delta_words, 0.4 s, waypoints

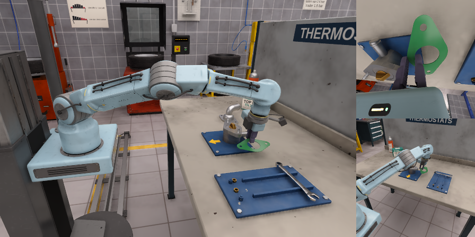R 279 379 695, -3 98 18, 19 19 -96, 15. Base. Camera 440, 0 39 92, 100 0 0

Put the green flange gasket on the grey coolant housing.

R left 23 up 54 away 25 tipnear 2 ccw 27 tipright 4 close 5
